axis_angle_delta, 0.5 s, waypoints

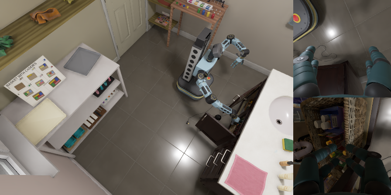R 717 -314 320, 60 7 -79, -80 4 -60, 18, tips 19 -19 130, 19 16 129, -19 16 129, -19 -14 129. L 346 315 512, 4 -3 -100, 50 87 0, 112, tips 19 66 131, 19 -66 131, -19 -66 131, -19 66 131. Base. Camera 240 -1390 2210, -29 34 -90, 80 60 -3

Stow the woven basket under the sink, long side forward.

right position: -11.5 -1.6 5.7; rotation: 0.95 -0.17 0.27 0.3; gripper: 6.0; thumb: 0.0 -2.0 0.2; index: 0.0 2.3 0.2; middle: 0.0 2.3 0.2; ring: 0.0 -2.4 0.2
left position: 0.0 0.0 0.0; rotation: 0.71 -0.70 0.02 0.1; index: 0.0 0.0 0.0; middle: 0.0 0.0 0.0; ring: 0.0 0.0 0.0
base: 0.0 0.0 0.0
